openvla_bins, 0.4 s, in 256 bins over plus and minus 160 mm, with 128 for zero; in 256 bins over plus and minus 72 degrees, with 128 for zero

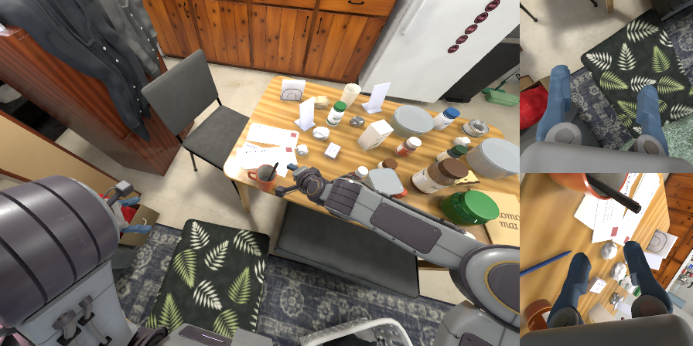R 117 0 584, -20 -26 94, -51 -79 -33, 36. L -318 110 457, 21 16 96, 53 81 -25, 72. Base. Camera 672, 0 -47 -89

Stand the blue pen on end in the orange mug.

154 142 141 118 111 178 129 128 128 128 128 128 128 255 128 128 128
